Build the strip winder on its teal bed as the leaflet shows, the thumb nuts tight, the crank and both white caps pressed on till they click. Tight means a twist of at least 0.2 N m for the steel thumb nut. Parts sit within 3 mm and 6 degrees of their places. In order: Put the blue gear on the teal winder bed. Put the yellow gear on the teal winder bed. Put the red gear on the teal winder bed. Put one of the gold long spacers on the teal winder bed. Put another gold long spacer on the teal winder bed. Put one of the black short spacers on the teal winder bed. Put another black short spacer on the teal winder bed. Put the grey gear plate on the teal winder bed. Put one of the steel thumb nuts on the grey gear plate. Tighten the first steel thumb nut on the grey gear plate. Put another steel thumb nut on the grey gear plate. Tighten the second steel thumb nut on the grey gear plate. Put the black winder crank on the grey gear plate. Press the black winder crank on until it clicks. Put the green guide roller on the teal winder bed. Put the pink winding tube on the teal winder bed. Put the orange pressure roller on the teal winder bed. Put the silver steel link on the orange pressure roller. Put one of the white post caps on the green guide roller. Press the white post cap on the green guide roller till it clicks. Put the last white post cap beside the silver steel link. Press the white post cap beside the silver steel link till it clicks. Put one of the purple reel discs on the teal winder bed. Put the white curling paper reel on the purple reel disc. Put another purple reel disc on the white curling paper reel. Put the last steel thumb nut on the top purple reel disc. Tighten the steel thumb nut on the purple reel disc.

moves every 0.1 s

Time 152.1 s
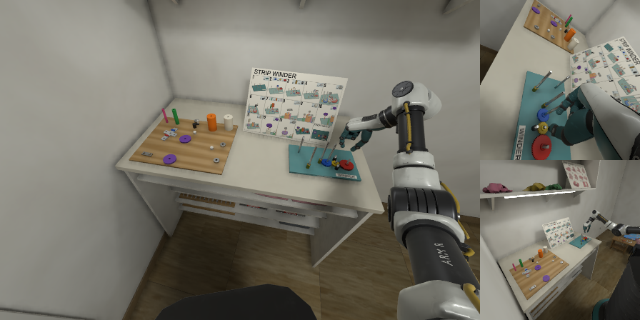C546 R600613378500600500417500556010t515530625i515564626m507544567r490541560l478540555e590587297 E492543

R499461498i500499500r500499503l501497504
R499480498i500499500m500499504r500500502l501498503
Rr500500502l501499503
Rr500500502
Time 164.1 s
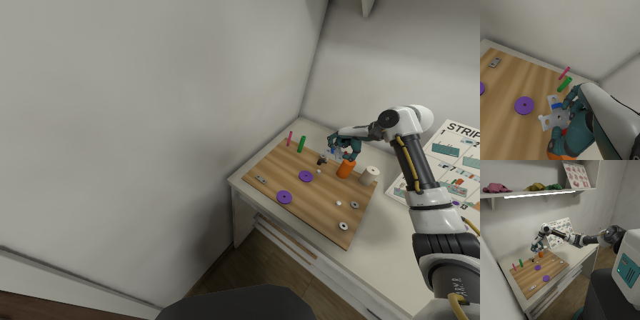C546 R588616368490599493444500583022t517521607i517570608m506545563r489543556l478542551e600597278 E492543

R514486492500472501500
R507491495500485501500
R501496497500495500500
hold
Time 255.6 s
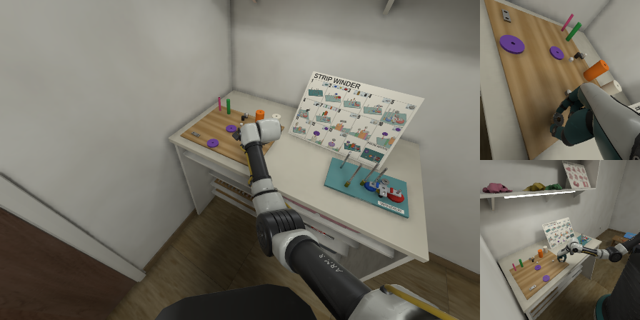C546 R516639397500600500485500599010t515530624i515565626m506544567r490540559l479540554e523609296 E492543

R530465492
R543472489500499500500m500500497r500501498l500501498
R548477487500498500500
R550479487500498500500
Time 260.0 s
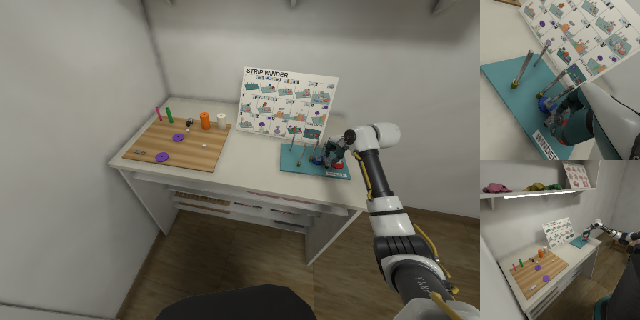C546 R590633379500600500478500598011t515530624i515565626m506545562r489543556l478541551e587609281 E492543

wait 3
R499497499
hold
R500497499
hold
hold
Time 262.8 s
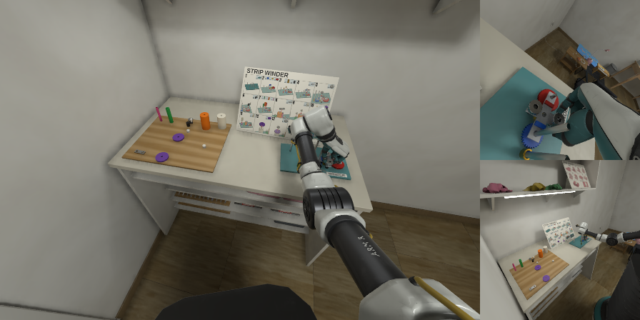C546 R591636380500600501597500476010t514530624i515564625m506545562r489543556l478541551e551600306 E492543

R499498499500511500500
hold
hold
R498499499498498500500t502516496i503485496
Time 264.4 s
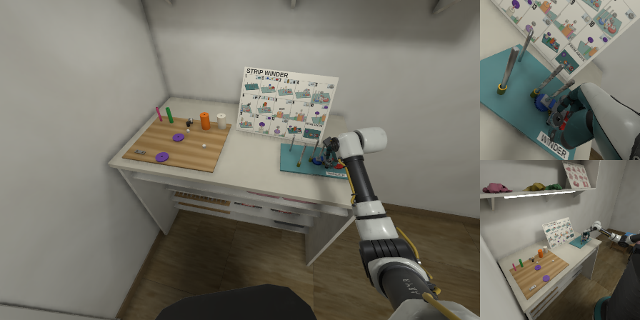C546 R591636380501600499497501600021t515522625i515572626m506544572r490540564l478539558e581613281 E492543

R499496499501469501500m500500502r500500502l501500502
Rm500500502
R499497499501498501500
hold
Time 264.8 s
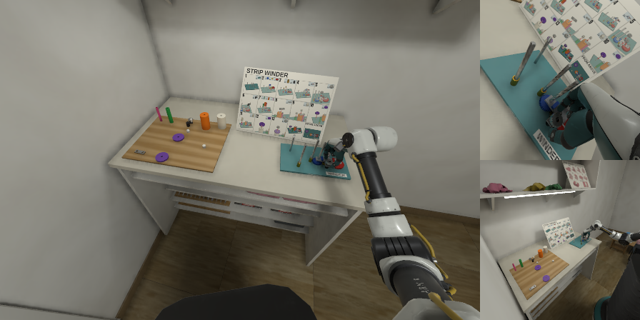C546 R590636380500600500478500598021t515522625i515572626m506544574r490540566l479539559e586610280 E492543

hold
hold
hold
R499499499
hold
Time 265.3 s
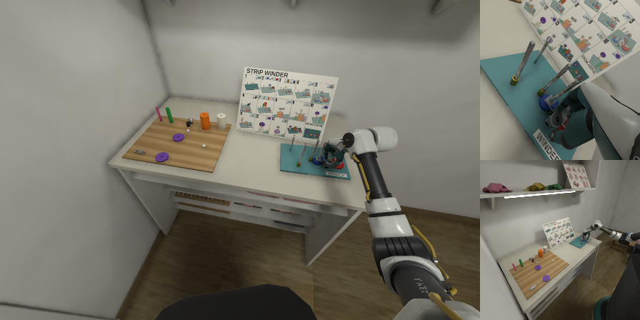C546 R591636380500600500478500598021t515522625i515572626m506544574r490540566l479539559e586610280 E492543

hold
Rt500502500i500497500
Rt500506500i500494500
Ri500494500
Rt500506500i500493500
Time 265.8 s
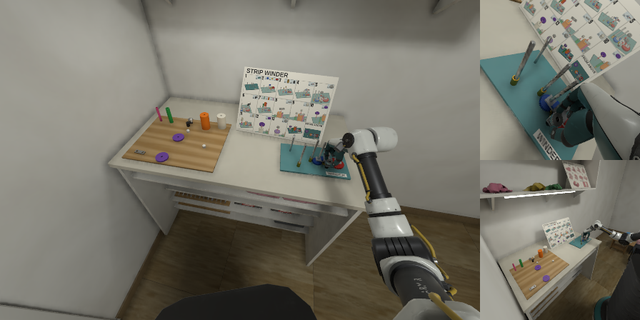C546 R591636380500600500478500598014t515526625i515566626m506544574r490540566l479539559e586610280 E492543

Rt500501500i500493500
Rt500502499i500497499
Rt500509497i501492497m500499499r500500499l500500499
Rt501516496i502486495m500500497r500500497l500500497
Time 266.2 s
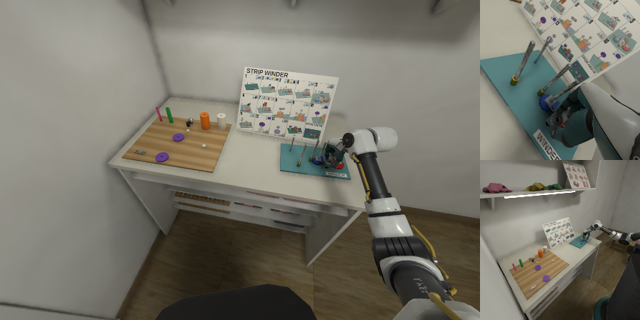C546 R591637380500600500478500598012t515527624i515564625m507544574r490540565l479539559e586610280 E492543

Rt502519494i503483494
R499498498500513500500m500500497r500500497
R499498499500534500500t501517495i503483494m500500497r500500497l501501498
R499498499500549500500m500500497l501501498
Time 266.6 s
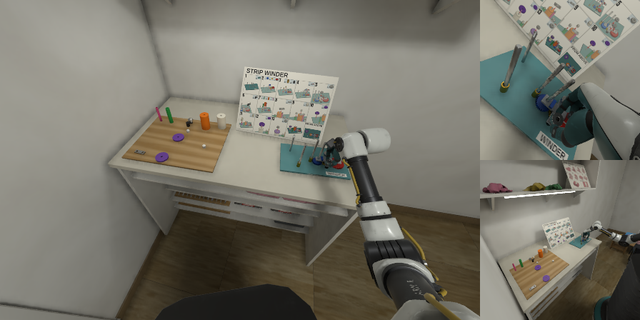C546 R590637380500600500509500600010t514529624i516563625m507544569r490540561l479540556e583613280 E492543

R499498499500555500500m500500497r500500497l501501498
R499498499499557499500t503517495m500500497r500501497l500500498
R499498499499558499500
R499498499499558499500t504517495m500500497r500501497l500500498
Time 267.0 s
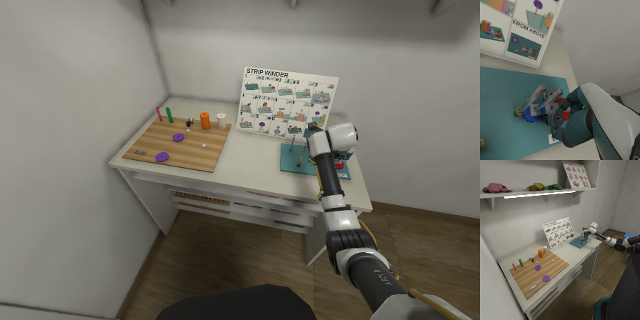C546 R591637380499600500579501562010t513529624i516563625m507544566r490541558l479540553e565616287 E492543

R499498499499558499500
R499498499499555499500t505517495m500500497r500501498l500501498
R499498499500550499500
R498498499500545499500
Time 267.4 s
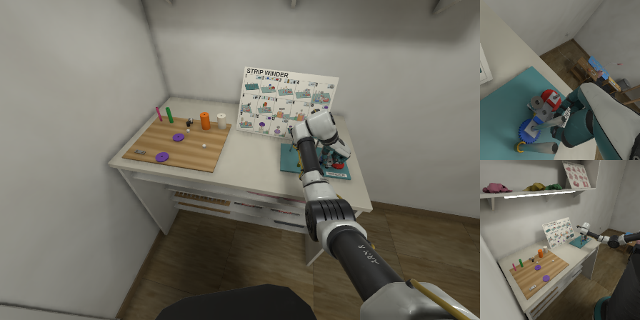C546 R591637380500600501600500491010t514529624i516563625m507544563r490542556l478541551e552605301 E492543

R498497498499531499500m500501499r499502499
R498497498499514500500
hold
hold
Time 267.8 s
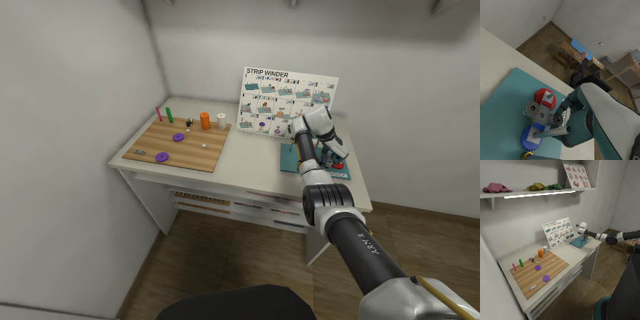C546 R591637379500600500596500472011t515529624i516563625m507545562r489543556l478541551e550598307 E492543

R499498499500498500500t502511497i501489497
R499498500500494500500t500503499i500497499
R499497500500480500500t500498500i500502500
R499497499500466500500t500496500i501503500
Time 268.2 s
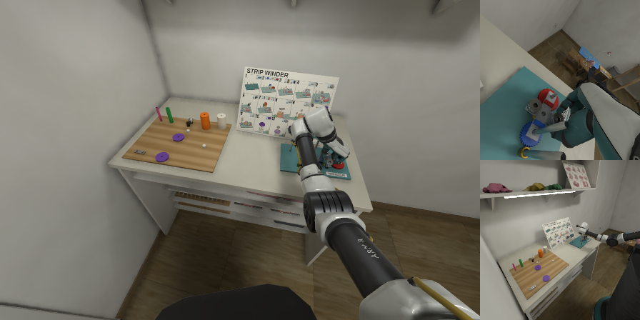C546 R591636380500600500600500491014t515527624i515566625m507545562r489543556l478541551e551601305 E492543

R499497498500456500500
R499498498500449500500
R500498498500445500500
R500498499500444500500m500500501r500499501l500500501
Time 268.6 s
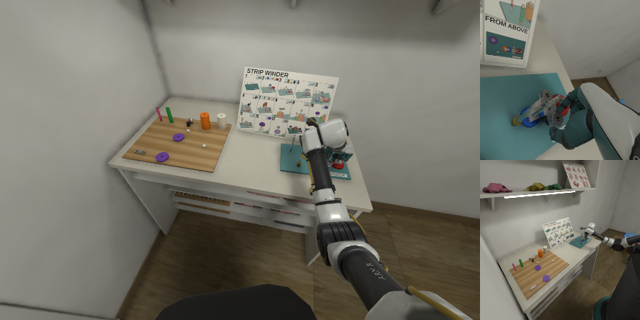C546 R591636380500600499580500560017t514525624i516567625m507545562r489543556l478541551e560615291 E492543

R500498499500443500500i499501500m500499505r500498504l500500503
R499498499501444501500m500498507r500499503l500499503
R499498499501444501500m500498507r500498506l501498505
R499499499500444501500i500501500m500500503r500499504l501499503
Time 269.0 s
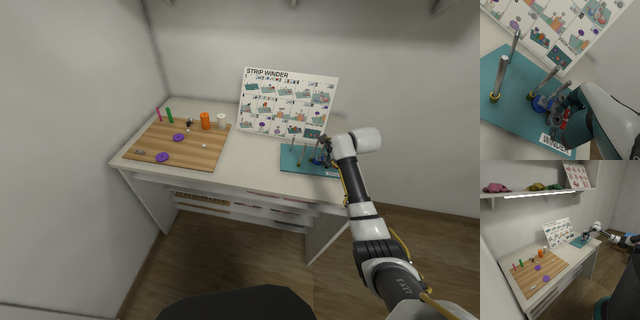C546 R591636380501600500511500599016t514525624i515568625m507543570r490541561l478540556e578615281 E492543

R499499499500453501500m500500502r500500504l500500503
R500497500501475501500m499500502r500500502l500500502
Rr500500502
R499498499500499501500m500500502r500500502l501500501
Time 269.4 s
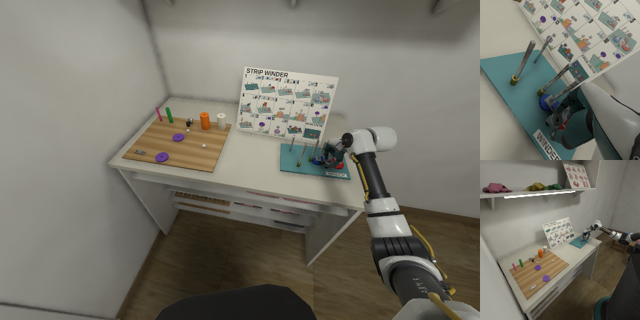C546 R590636380501600500478500598017t514525624i515569625m506543572r490541564l478540558e586610280 E492543

R499498498500500501500m500500502r500500502l501500501
Rm500500502
Rm500501502r500499501
Rt501504500i500495500l500499501
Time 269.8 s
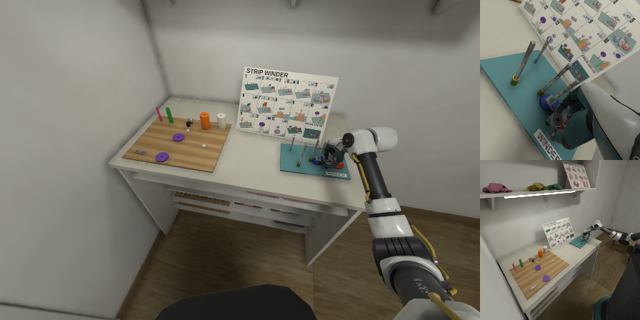C546 R590636380500600500478500598017t514525624i515569625m506543574r490540566l479540559e586610280 E492543

R500499499500501500500
R499499499500502500500i500495500
R499498499500503500500t500499500i500495500
R499498499500510500500t500504499i500495498m500500499r500500499l501500499
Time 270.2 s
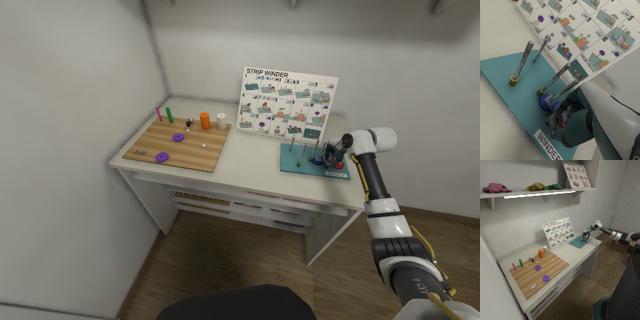C546 R591636380500600500482500598013t515527624i515565626m506544574r490540566l478539560e586610280 E492543

R499499499500529500500t501511497i502489496m500500497r500500497l501501498
R499499499499546500500t502517495i503484494l501500497
R499499499500555499500t502516496i502485495m500500497r500500497l501500497
R499498499500557499500m500500497r500500497l501500497
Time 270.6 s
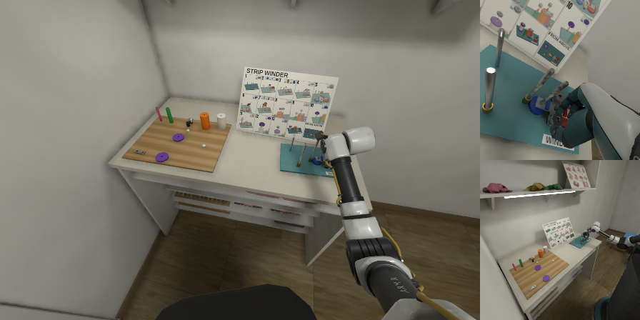C546 R591637380499600500546500589010t514529624i516563625m507544571r490540563l479539557e574616282 E492543

R499498499500557499500t503515496m500500497r500500497
R499498499499556499500m500500497r500500497l500500498
R499498499499557499500m500500497r500501497l500500498
R499498499499556499500
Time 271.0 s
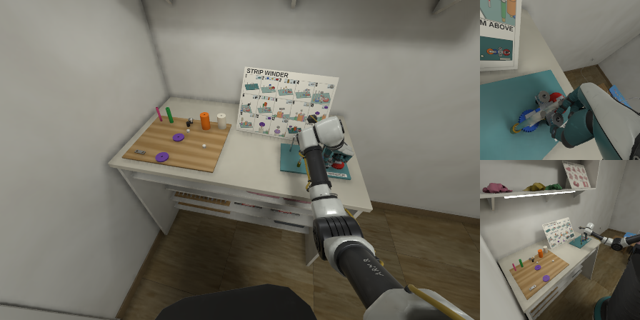C546 R591637380499600500596501528010t514529624i515563625m507544567r490540559l479539554e557613294 E492543

R499498499500551499500m500500497r500501497l500501498
R499498499500546499500
R499497499499533499500m500500497r500501498
R499497499499516500500m500501498l500501499
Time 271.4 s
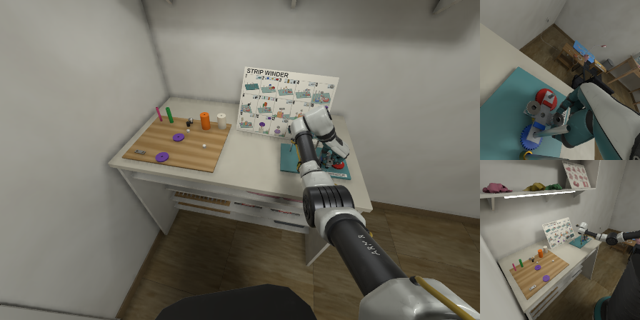C546 R591637379500600500596500473010t514529624i515563625m507544564r490541557l479540552e551599307 E492543

hold
R499498499t504515496r500501499l500501499
Rt503514496i502486496
R499498499500499500500t502507498i501493498
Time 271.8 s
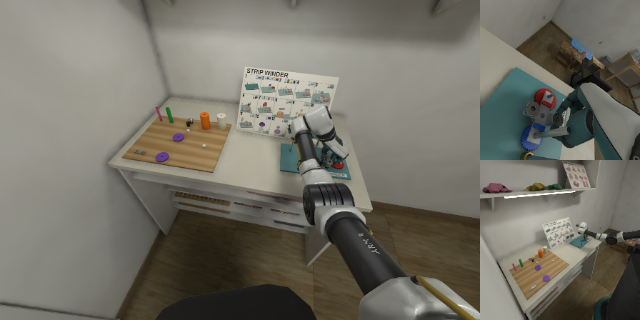C546 R591637380500600500596500472011t514529624i515563625m507545563r490542556l478541551e550597308 E492543

R499498499500497500500t499500500i500501500r500499500
R499498499500486500500t500497500i500502500l500500501
R499497499500471500500i500502500
R499497499500459500500
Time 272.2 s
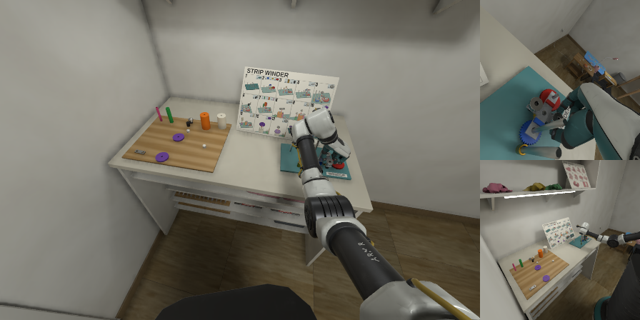C546 R591637379499600500600501500015t514526624i515567625m507545563r490541556l478541552e552604303 E492543

R499497498500452500500
R500498498500446499500
R500498499500444500500m500500501r500500501l500499500
R499498499500444500500m500499503r500500503l501499502
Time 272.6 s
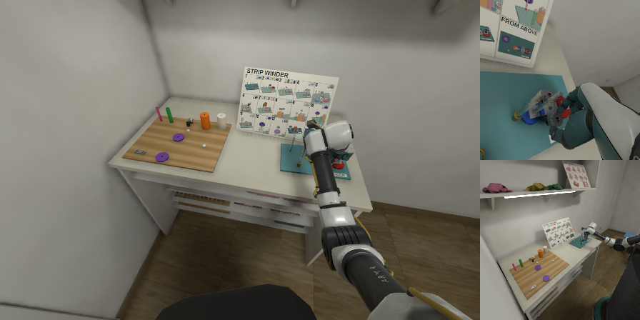C546 R591637380500600499578501562015t514526624i515567625m507545563r490541556l478541552e562616289 E492543

R499498499501444500500i500501500m500499505r500499504l501499503
R499498499501443501500i500502500m500498505r500498503l501499503
R499498499500444501500m500498504r500500505
R500498499500448501500t501499500m500499504r500500504l500500502
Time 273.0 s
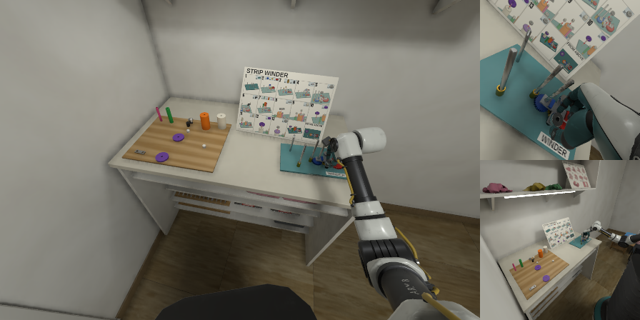C546 R590637380501600499499501600015t514526624i515568625m507542569r491540562l479540555e580614281 E492543

R500498499501466501500t501499501l500500502
Rr500500502
Rm499500502r500500502l500500502
R499499499500500501500
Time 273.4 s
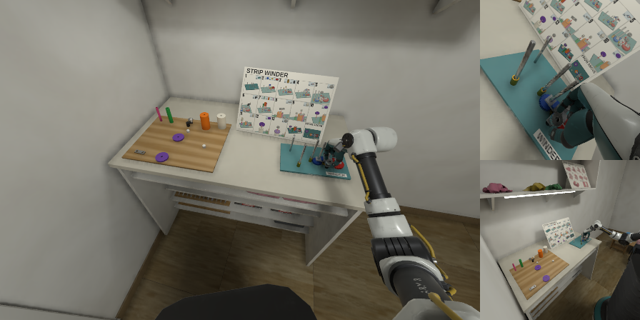C546 R591636380500600500479500598016t515525625i515569625m506542572r490540565l478540558e586610280 E492543

Rm500501502l500500502
hold
Rt500506500i500497501m500501502l501499501
R499498499500501500500
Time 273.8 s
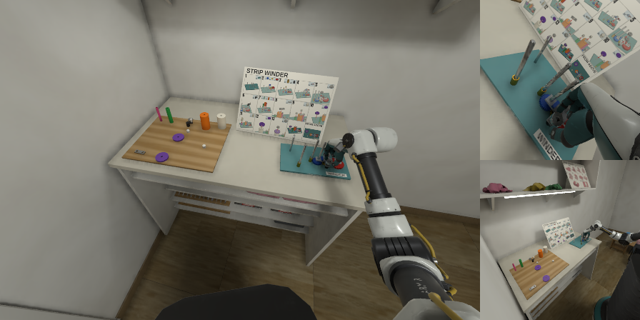C546 R591637380500600500478500598014t515527625i515568626m506543574r490540566l479539559e586610280 E492543

R499498499500502500500t500506500i500495500
R499498499500502500500t500500499i500493499
R499498499500505500500i500493499
R499498499500521500500t501508498i501494498m500500499
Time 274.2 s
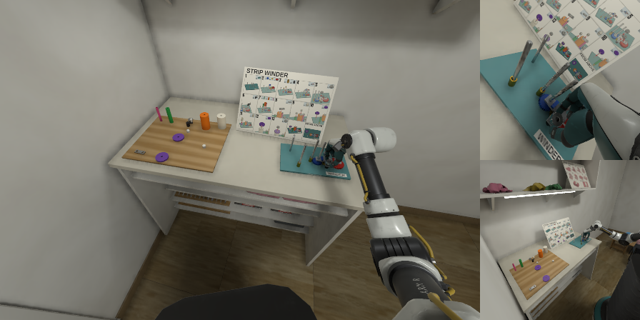C546 R591637380500600500486500599012t515526624i515564626m506543575r491540566l479539559e586610280 E492543

R499499499499540500500t501516497i502489497m500500497r500501498l500501498
R499498498500552499500t502522494i503484494r500500497l500500497
R499498499500556499500m500500497
R499498500500558499500t503519494i502483494m500500497r499500497l501500498
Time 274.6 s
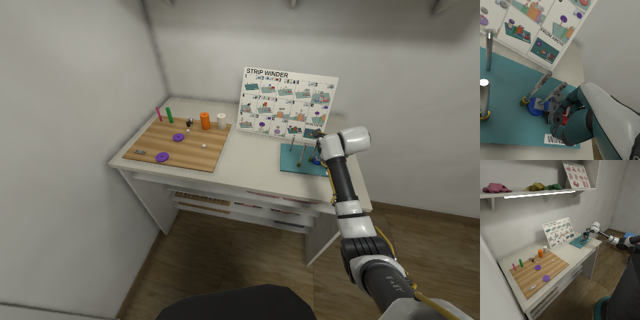C546 R591637380499600500556501583010t514529624i516564625m506543571r491540563l479539557e572617283 E492543

R499498500499558499500m500500497r500500497l501501498
R499498500499557499500m500500497l501501498
R499498499500557499500m500500497r500500497l500500498
R499497499500553499500
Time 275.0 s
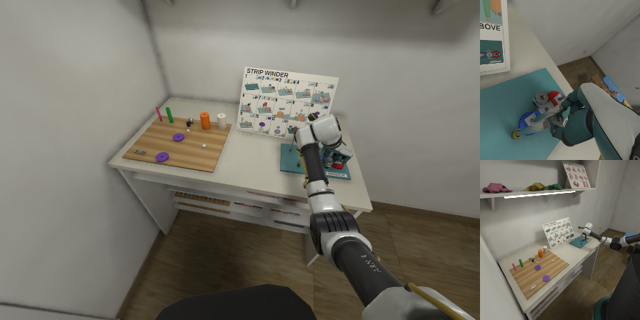C546 R591637380499600501599501517010t514529624i515564625m506543567r491540560l479540554e556611296 E492543

R499497499499548499500m500500497r499500497l500500498
R500497499499540499500
R499497499500523499500m500500497r500501498l500501498
R499497498500508500500
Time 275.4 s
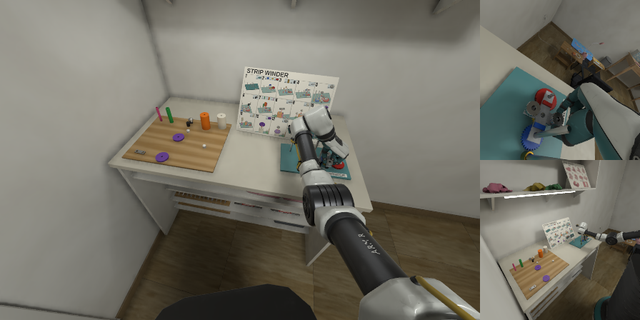C546 R591637379500600501596500472010t514530624i515564625m507543564r490540557l479540552e550598307 E492543

hold
R500497499m500501499r500502499l500501499
Rt503512497i502489497r500501500
R499497499500498500500t500503499i500497499m500500501r500499500l500500501
